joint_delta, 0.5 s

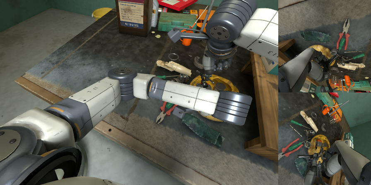R joints 100 21 -86 97 -111 101 -114, 467 -58 245, -15 -27 -95, 99 -2 -16, 0, tips 21 44 81, 17 49 125, 6 44 75, -10 40 66, -22 39 59. L joints 68 1 -80 101 29 -103 -64, 462 -58 173, 91 29 -28, 15 40 90, 43, tips 16 -20 124, 21 -72 126, 4 -85 125, -12 -83 122, -27 -74 109. Torso joints 174. Camera 108 30 557, 55 24 -80, 41 -91 0

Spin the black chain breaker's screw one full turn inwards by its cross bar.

R500416449380498440484500t500500500i501496499m500500500r500500501l500500500 L501499502499502499498486t500464487i499525493m501512498r501506500l500500500
